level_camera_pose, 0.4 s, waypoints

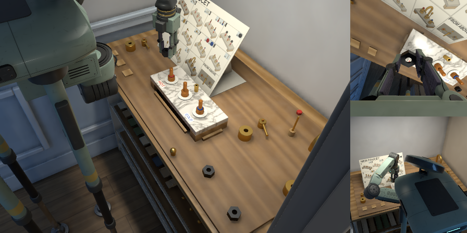R -32 662 956, -1 100 1, 86 1 -51, 33. Base. Camera 838, 0 73 68, 100 0 0
R492665489499600501586501449033 B500500500

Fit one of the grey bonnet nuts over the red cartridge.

R496669478500600500596500473000
